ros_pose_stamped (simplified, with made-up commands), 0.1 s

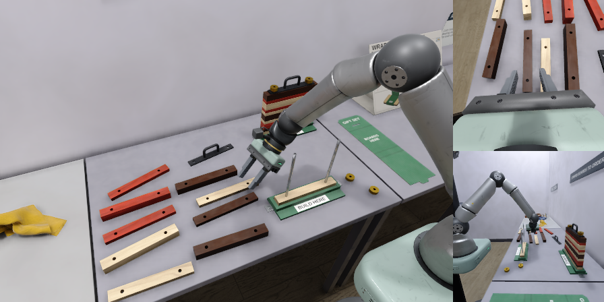R 470 338 96, -11 66 -74, 99 15 -1, 46. Camera -69 631 777, 68 -28 -68, -39 -92 -1
pose: {position: {x: 0.4700, y: 0.3384, z: 0.0958}, orientation: {x: -0.608, y: -0.708, z: -0.231, w: 0.273}}
gripper: {position: 0.0461}

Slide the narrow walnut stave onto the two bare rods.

pose: {position: {x: 0.4612, y: 0.3417, z: 0.0775}, orientation: {x: -0.624, y: -0.684, z: -0.254, w: 0.281}}
